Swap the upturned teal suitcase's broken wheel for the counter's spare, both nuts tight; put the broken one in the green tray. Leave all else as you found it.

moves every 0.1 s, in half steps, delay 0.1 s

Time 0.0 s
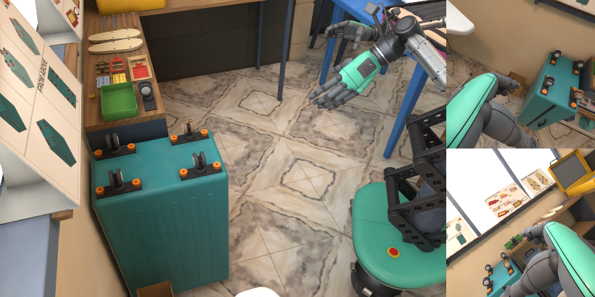C543 R603647555434512426426471561096t515488623i521606624m504606625r487607622l472604602e734636579 L562629450453571553557479579096t515512623i521394624m504394625r487393622l472396602e621601365

hold
R500492500 L500492500
R500476500e500474508 L502476500e502500502
R502458500500500502500e499452512 L502458500500500502500e504494504
R502444500e499440512 L502444498e506482506
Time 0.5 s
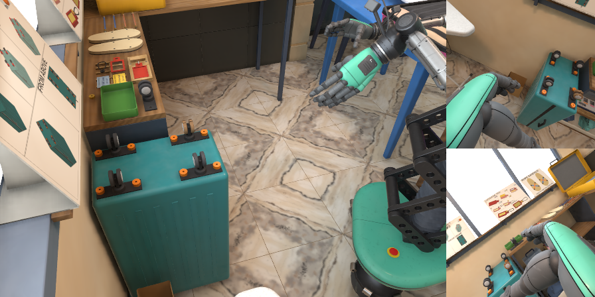C543 R603644555434512426426470561096t515488623i521606624m504606625r487607622l472604602e734634580 L562625451453571553558479579096t515512623i521394624m504394625r487393622l472396602e620601365

R502448500e498442510 L502446498e504476508
R500452500e498446510 L500452500e504476508
R498466500500500498500e496450508 L498468502500500498500e506478506
R498484502e496466506 L496486502e504490506
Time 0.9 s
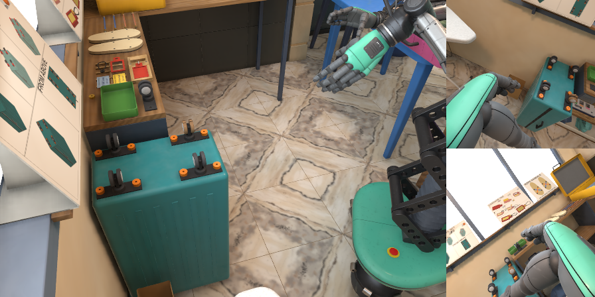C543 R603633555434512426427470561096t515488623i521606624m504606625r487607622l472604602e734622582 L563615450453571552558480579096t515512623i521394624m504394625r487393622l472396602e622597366

Re496484504 Le502502504
hold
hold
hold
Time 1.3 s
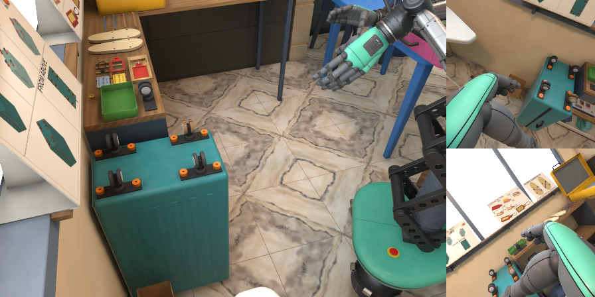C543 R603633555434512426426470561096t515488623i521606624m504606625r487607622l472604602e734618583 L562614451453571552557479579096t515512623i521394624m504394625r487393622l472396602e622596367

hold
hold
R500496504502502500500
R497490518504508500500
R496484536508516500500
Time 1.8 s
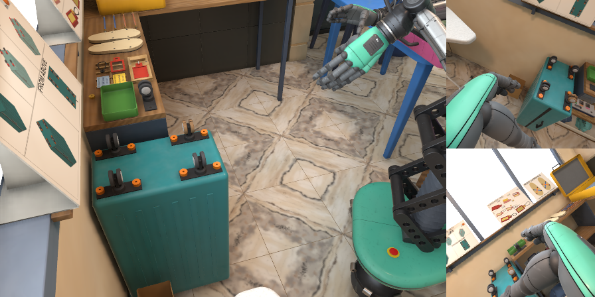C543 R603632556433513427427470561096t515488623i521606624m504606625r487607622l472604602e734618583 L562614451453571553557479579096t515512623i521394624m504394625r487393622l472396602e622596367

R498478554512522499500e517510481
R503474570518528497500e523510477
R512468586520532493500e529514469
R524466599524536489500
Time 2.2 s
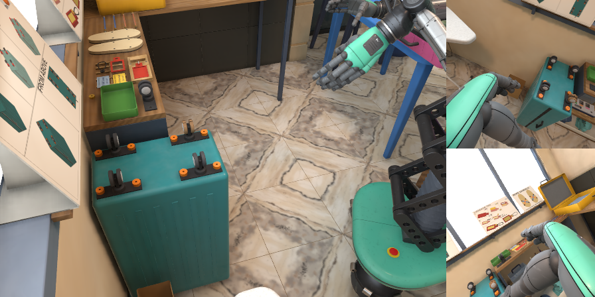C543 R602629566424519438435465568096t515488623i521606624m504606625r487607622l472604602e737620579 L562614451453571553558479579096t515512623i521394624m504394625r487393622l472396602e622596367

R543468608525540485500e540520448
R561470612527540481500e541522438
R583474609529536475500e543522430
R605482606533534467500e541518426
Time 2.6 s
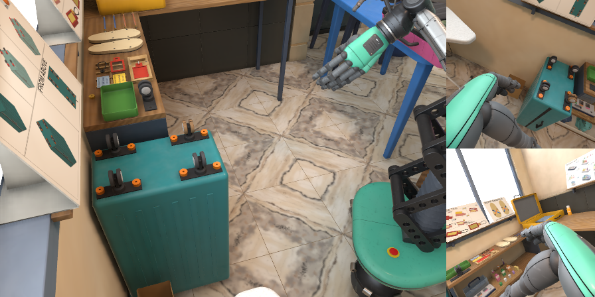C543 R611623591414539467452458577096t515488623i521606624m504606625r487607622l472604602e745623570 L562614451453571553558479579096t515512623i521394624m504394625r487393622l472396602e622596367

R618502593532528455500e533522427
R617526575526520447500e517528435
R606548554518512443500e500536446
R598558536510504444500e490540456
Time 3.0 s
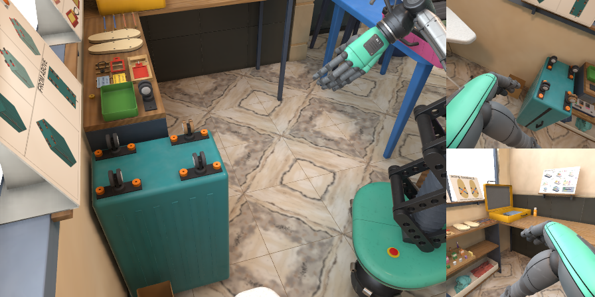C543 R635626610428569492451457576096t515488623i521606624m504606625r487607622l472604602e751627556 L562614450453571553557479579096t515512623i521394624m504394625r487393622l472396602e622596367

R595562520504498446500e482538463
R592560506498494450500e481536467
R588554492494490456500e479532471
R581548483492486462500e479530475
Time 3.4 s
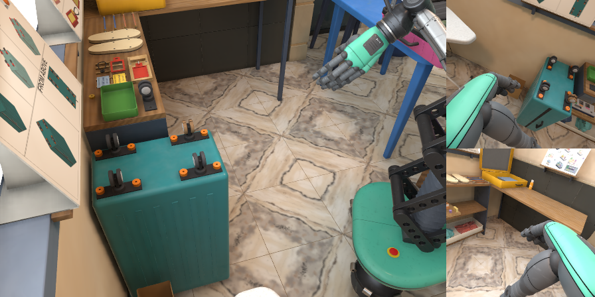C543 R655639613456590493438475574096t515488623i521606624m504606625r487607622l472604602e749635548 L562614451453571553558479579096t515512623i521394624m504394625r487393622l472396602e622596367

R571540479491486466500e481526479
R559534478491486472500e483520483
R547526478491488478500e485514487
R535520481491488486500e490512490
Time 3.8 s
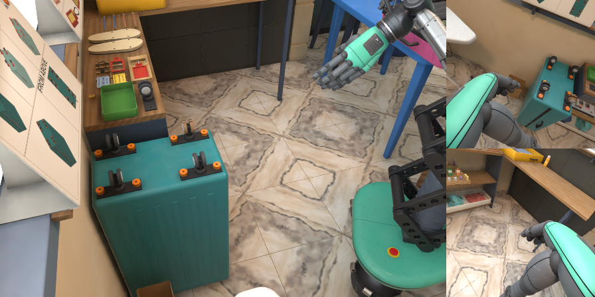C543 R670647609477596485428494569096t515488623i521606624m504606625r487607622l472604602e745640542 L562614451453571553558479579096t515512623i521394624m504394625r487393622l472396602e622596367

R523510487494492492500e492508496
hold
R502500498
R500500500500500498500
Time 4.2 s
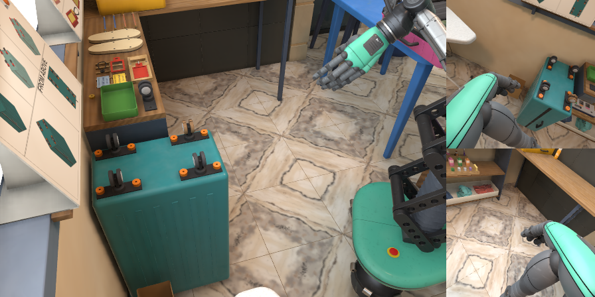C543 R674649606482596481425499566096t515488623i521606624m504606625r487607622l472604602e743642540 L562614451453571553557479579096t515512623i521394624m504394625r487393622l472396602e622596367

hold
hold
hold
B503499505
B507497513
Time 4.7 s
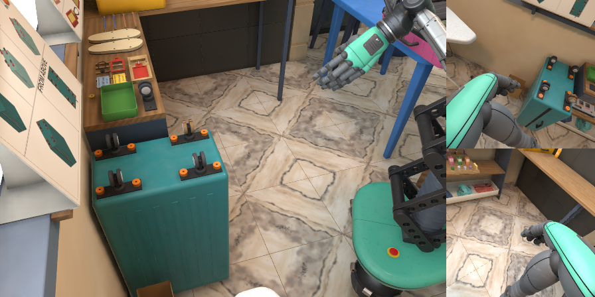C543 R674649606483597481425500566096t515488623i521606624m504606625r487607622l472604602e744642541 L562614451453571553557479579096t515512623i521394624m504394625r487393622l472396602e622596367

B513495522
B518494530
B524493539
L496502500 B528491548
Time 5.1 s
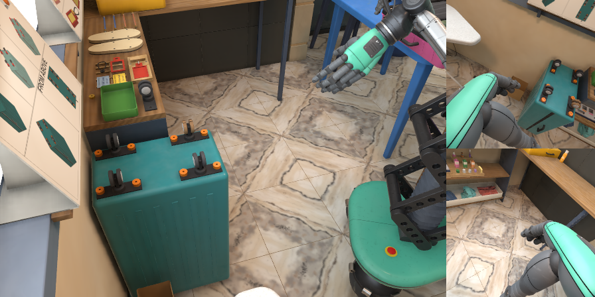C543 R663649608484597480421500562096t515488623i521606624m504606625r487607622l472604602e736642546 L560614446450571550553480582096t515512623i521394624m504394625r487393622l472396602e624596366

B533489556
B537488562
B541488568
B544487574
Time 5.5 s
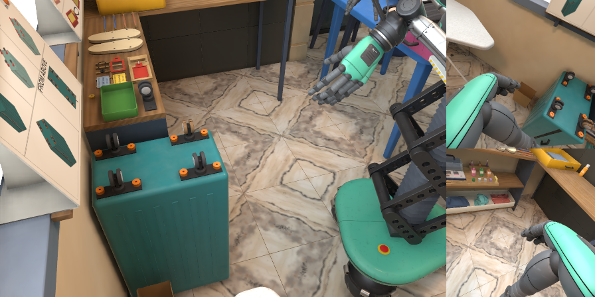C543 R631649609487597478413500549096t515488623i521606624m504606625r487607622l472604602e712642559 L554614433443571542540479589096t515512623i521394624m504394625r487393622l472396602e629596364

B547486579
B549486583
B551486585
B552485587
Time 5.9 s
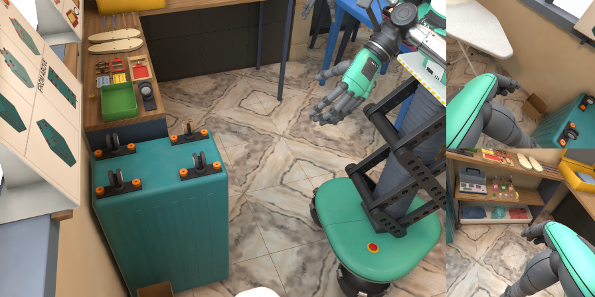C543 R586649602492597475404500529096t515488623i521606624m504606625r487607622l472604602e676642570 L548614414436571529520479596096t515512623i521394624m504394625r487393622l472396602e637596362

B553485588
B553485588
B552485587
B551485585
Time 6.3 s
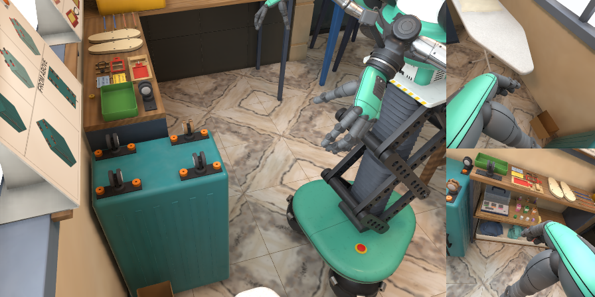C543 R538649582499597474400500505096t515488623i521606624m504606625r487607622l472604602e633642574 L547614390431571512496480598096t515512623i521394624m504394625r487393622l472396602e646596362

B549486582
B547486578
B543487573
B540488567
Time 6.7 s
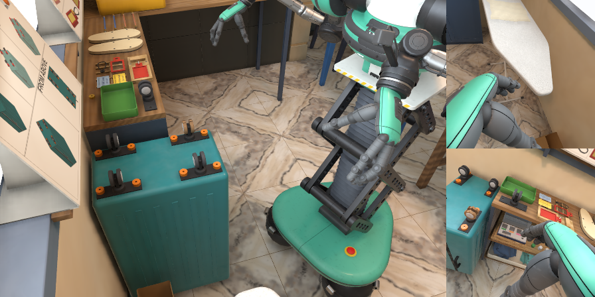C543 R498649553505597475402500481096t515488623i521606624m504606625r487607622l472604602e593642567 L551614369430571496473479594096t515512623i521394624m504394625r487393622l472396602e654596364

B536489561
B532490554
B528491546
B523493538
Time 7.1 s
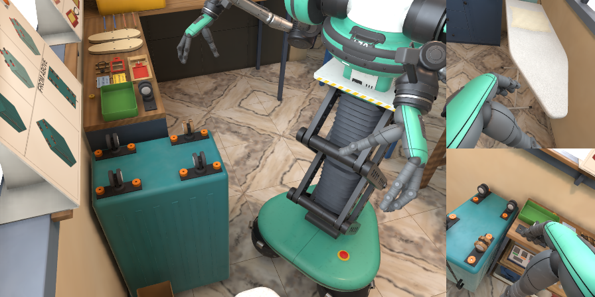C543 R473649525509597476407500464096t515488623i521606624m504606625r487607622l472604602e564642556 L558614353432571483457479588096t515512623i521394624m504394625r487393622l472396602e660596367

B517494530
B512496521
B507497511
hold
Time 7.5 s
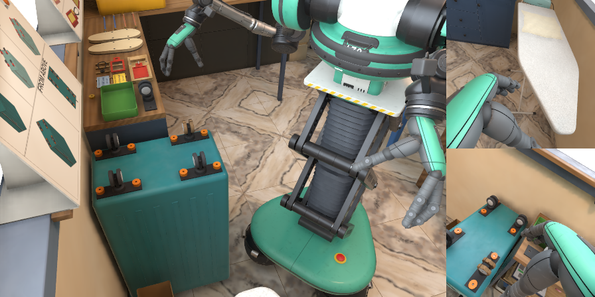C543 R463649509511597477410500456096t515488623i521606624m504606625r487607622l472604602e550642548 L563614346433571477449479584096t515512623i521394624m504394625r487393622l472396602e663596369

hold
hold
hold
hold
